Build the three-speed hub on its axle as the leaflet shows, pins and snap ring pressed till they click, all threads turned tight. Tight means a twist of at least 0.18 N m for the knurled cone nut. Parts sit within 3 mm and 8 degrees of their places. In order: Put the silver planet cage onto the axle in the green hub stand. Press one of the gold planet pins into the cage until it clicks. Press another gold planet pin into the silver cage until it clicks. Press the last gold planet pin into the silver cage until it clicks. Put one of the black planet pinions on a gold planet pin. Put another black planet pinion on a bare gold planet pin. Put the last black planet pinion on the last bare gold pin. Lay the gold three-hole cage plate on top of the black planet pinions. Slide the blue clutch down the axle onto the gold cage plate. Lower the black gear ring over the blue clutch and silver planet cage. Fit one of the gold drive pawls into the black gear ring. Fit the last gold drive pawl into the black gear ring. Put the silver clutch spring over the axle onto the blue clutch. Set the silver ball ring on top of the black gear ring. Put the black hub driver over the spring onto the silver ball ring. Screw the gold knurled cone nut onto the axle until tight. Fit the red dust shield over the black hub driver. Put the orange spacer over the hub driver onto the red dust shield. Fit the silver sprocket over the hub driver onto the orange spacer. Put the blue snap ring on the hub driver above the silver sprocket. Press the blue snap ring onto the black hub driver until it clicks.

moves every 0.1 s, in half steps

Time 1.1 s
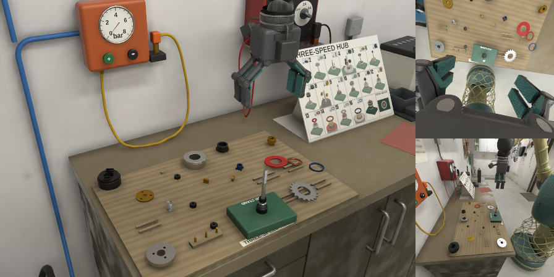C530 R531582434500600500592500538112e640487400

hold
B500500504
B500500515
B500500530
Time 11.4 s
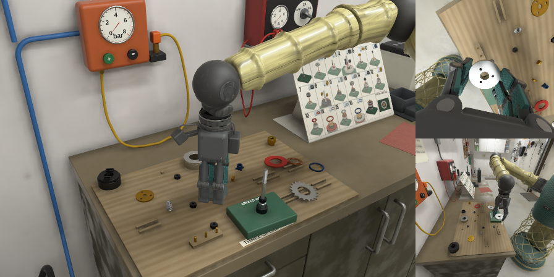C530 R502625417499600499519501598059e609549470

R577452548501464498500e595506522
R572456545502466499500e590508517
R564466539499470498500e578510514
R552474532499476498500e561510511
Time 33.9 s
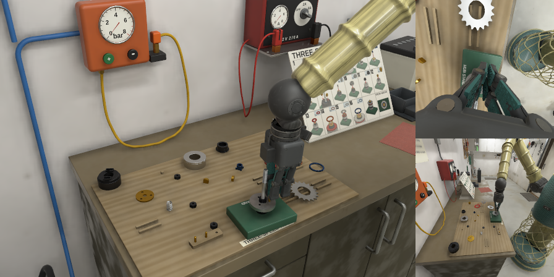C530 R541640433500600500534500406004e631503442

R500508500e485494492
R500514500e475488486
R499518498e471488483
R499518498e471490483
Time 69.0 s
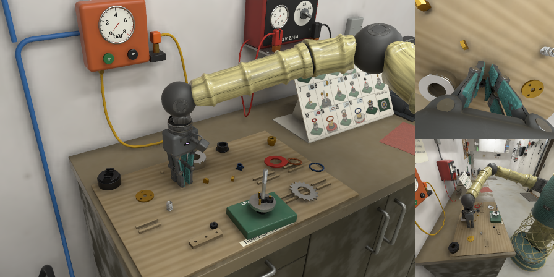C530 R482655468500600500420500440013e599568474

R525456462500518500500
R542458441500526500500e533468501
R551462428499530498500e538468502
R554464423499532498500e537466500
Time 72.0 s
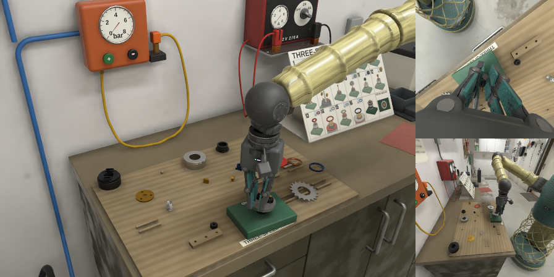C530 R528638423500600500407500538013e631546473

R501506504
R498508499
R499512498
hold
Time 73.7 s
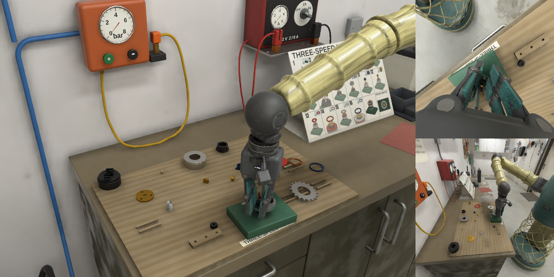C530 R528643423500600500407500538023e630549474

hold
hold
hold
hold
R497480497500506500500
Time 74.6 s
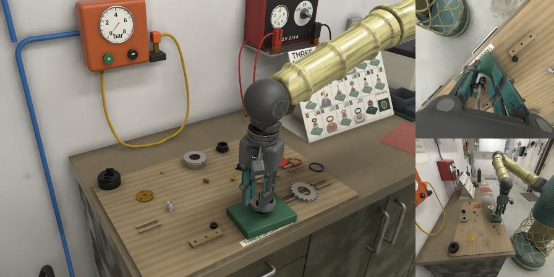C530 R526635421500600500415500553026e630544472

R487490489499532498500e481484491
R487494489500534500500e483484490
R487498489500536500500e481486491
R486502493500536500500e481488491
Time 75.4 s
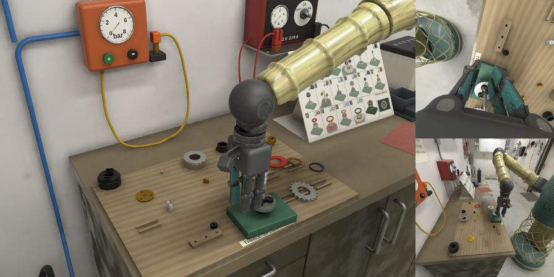C530 R519635418500600500455500589026e622538468

R482506501502534499500e481492493
R480504503502534501500
R480504503501536502500
R481506505500536500500
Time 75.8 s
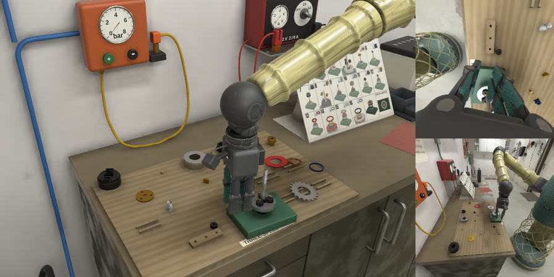C530 R515636419500600500480500598026e617536466

R481508507500536500500
R479506506500536500500e482496495
R479506508500536500500
R480508510500534500500
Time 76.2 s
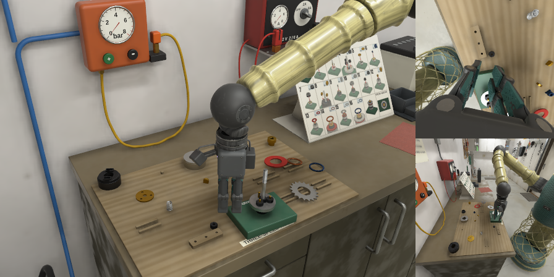C530 R511638421500600500507500600026e613534464

R480508510501534502500
R479508508501536502500e481496493
R479510508500536500500e482498495
R482514511500536500500e479496491
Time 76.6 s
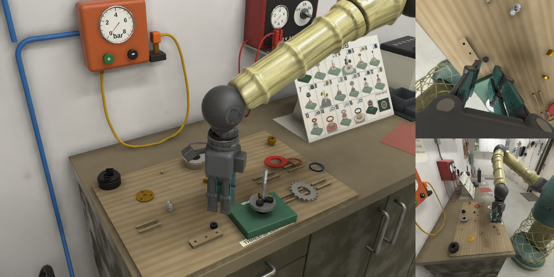C530 R506640423500600500534500594026e609533463

R482514511502536499500e481496493
R482514509502534499500
R484518509500532500500
R486520508500532500500
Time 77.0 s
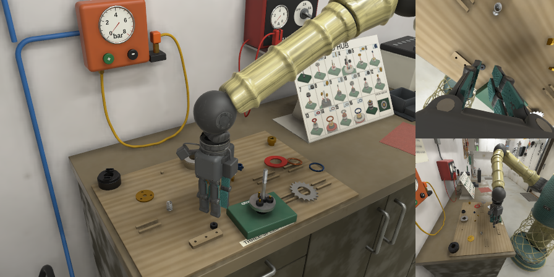C530 R503644426501600500557500582026e604533461

R486520508501534502500
R486516508501530502500e484502496
R489516507500524500500e487506499
R493522504500518500500e487506499
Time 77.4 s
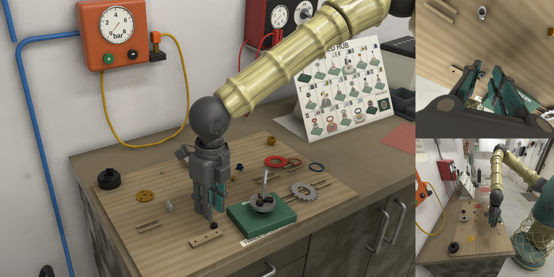C530 R500648428500600500573500569026e601533460

R496526501500512500500
R498518501500506500500
R500508500
R500502500
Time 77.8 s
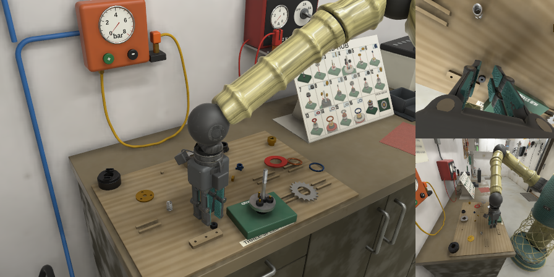C530 R500651428500600500575500566026e598534460

hold
hold
R499510498
R501520498
R499524498
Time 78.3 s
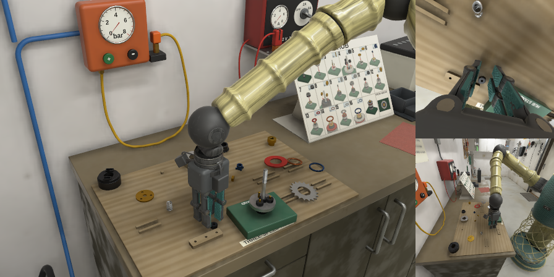C530 R500654428500600500575500566026e597534460

R499520498
R499512498
hold
R500506500500500500500
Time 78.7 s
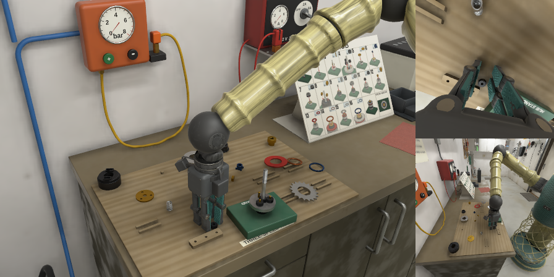C530 R500656427500600500575500566026e596535460

R500506500500500500490
R500506500500500500490
R500506500500500500490
R502504499499500498482
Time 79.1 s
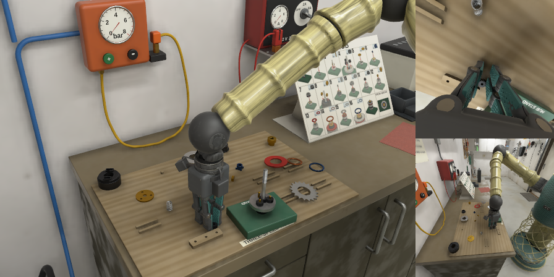C530 R500656428500600500575500566014e596535460

Re499508504
R499504498500500500500
hold
hold
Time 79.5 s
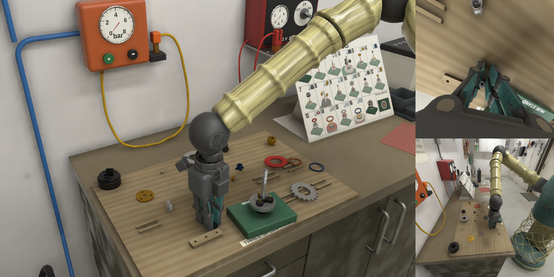C530 R500656427500600500576500566013e596536460

R502482501
R509460504
R521444509e542478503
R531442516500502500500e556480508
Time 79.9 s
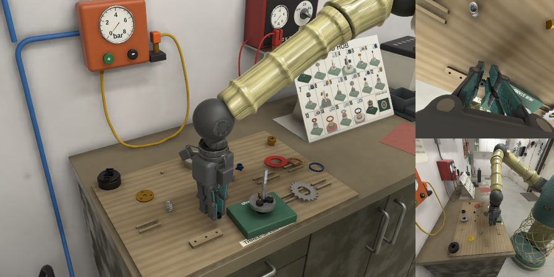C530 R503647429499600500576500565013e602532460

R547442527500504500500e570480508
R558442532499504498500e583480509
R565448534499504498500e588486510
R566460536499506498500e584492511
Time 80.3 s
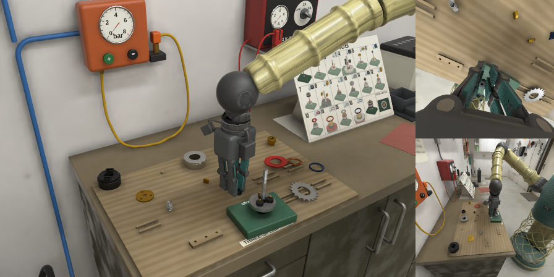C530 R514637435499600500577501563013e619528462

R558480532e571500510
R549496526501504498500e555506510
R531510516
R515520508
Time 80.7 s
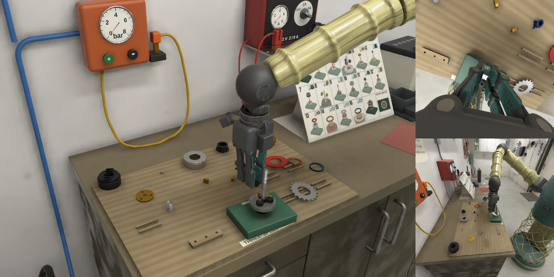C530 R525636441500600500579500561013e632529464

R505516503500500500500
hold
hold
R499500498
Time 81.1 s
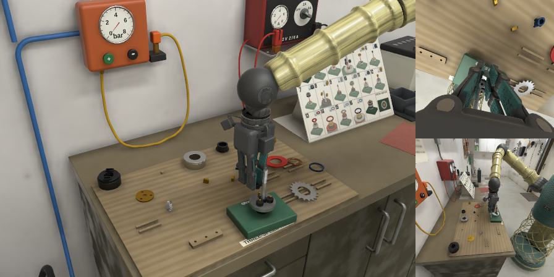C530 R525637441500600500579500561013e632530464

hold
hold
hold
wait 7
R506502490
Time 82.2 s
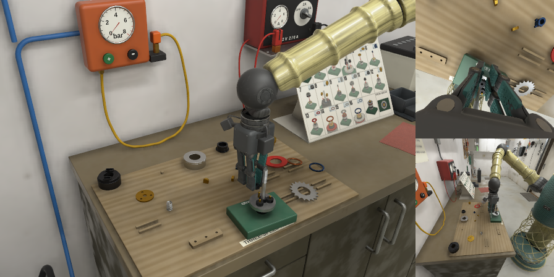C530 R525637441500600500579500561013e632530464

R512502484
R509502487
R503504495
R500510500
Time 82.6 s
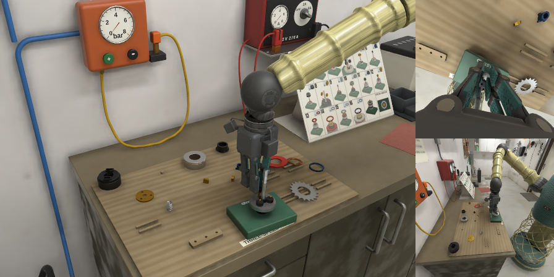C530 R527638439500600500579500561013e632529464

R500514500
hold
hold
hold
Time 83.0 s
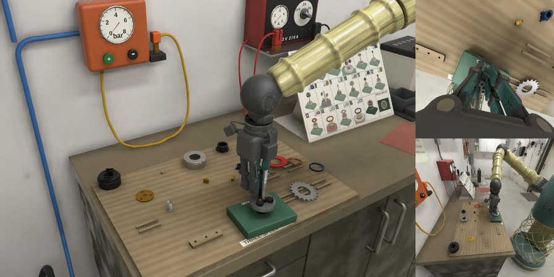C530 R527640439500600500579500561013e632530464

R500500500
hold
R500500500
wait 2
R500506500
R500512500
R500514500
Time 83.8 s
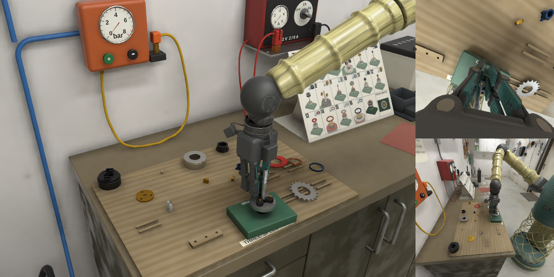C530 R527641439500600500579500561013e631530464

R499512498e497508505
R499506498
hold
hold
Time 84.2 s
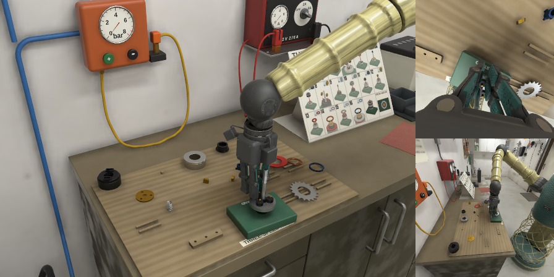C530 R527643439500600500579500561013e631531465

R500502500500500500510
hold
hold
hold
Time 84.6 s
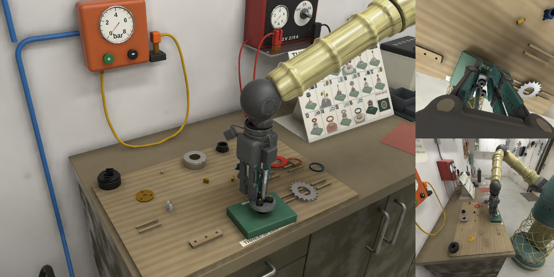C530 R527643439500600500579500561022e631531465

hold
hold
R495482503
R486464510500500500538
R466466520e486494495
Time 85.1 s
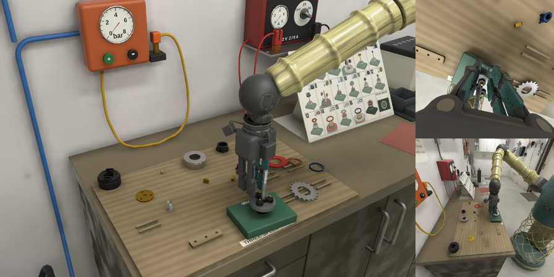C530 R526639440500600500579500561024e632530464

R445480527502498499500e460502498
R419498530e433508497
R404508528500498500500e414512494
R398514521e407516492
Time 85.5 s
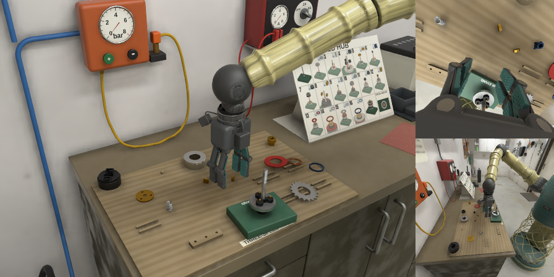C530 R513637446500600500579500562061e618532464

R397516517e406520488
R396520514501498502500e405524486
R397522511e407528484
R397524509e408532483
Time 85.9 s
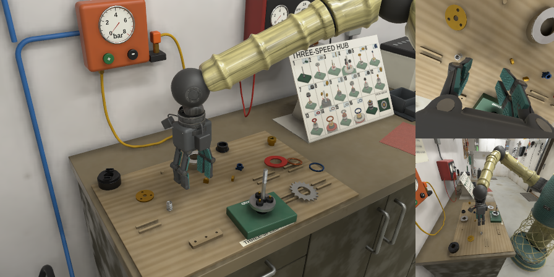C530 R488641451501600499578500563061e597537461

R398526507502498501500e410538481
R408526506
R418526503
R435522503
